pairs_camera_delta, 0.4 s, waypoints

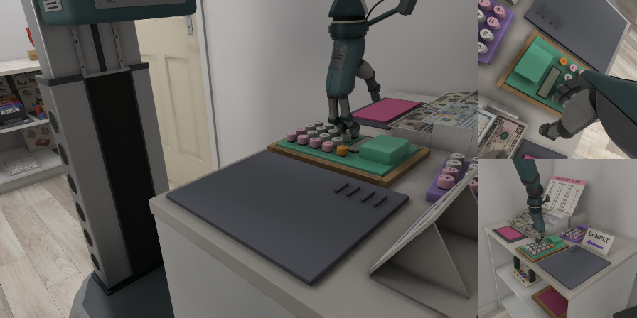R 232 -91 653, 57 57 59, -63 76 -12, 55, tips 15 12 125, 21 81 126, 4 82 125. Camera 1041, -7 -91 -40

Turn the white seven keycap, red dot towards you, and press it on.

position x=-10 y=-2 z=+10 rotation rx=-3.1 ry=-39.2 rz=-17.1 grip=+2 thumb thumb_x=+0 thumb_y=+0 thumb_z=+0 index index_x=+0 index_y=+3 index_z=+0 middle middle_x=+0 middle_y=+1 middle_z=+0
